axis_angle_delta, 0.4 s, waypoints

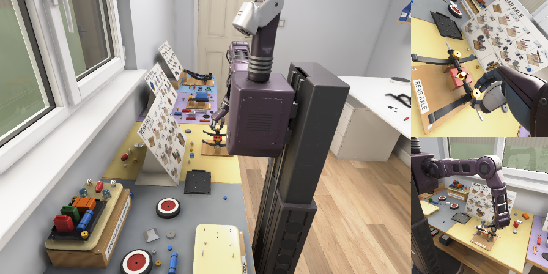R 145 -507 92, 0 -1 -100, 85 53 0, 22, tips 12 22 104, 20 57 105, 5 57 105, -9 35 51, -18 34 46. Base. Camera 166 685 734, 3 -86 -50, -100 -6 3

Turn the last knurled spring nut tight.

position: -0.1 0.1 0.0; rotation: 0.01 0.01 1.00 50.3; gripper: 2.2; thumb: 0.0 0.0 0.0; index: 0.0 0.0 0.0; middle: 0.0 0.0 0.0; ring: 0.0 -0.2 0.4; little: 0.0 -0.1 0.3
base: 0.0 0.0 0.0
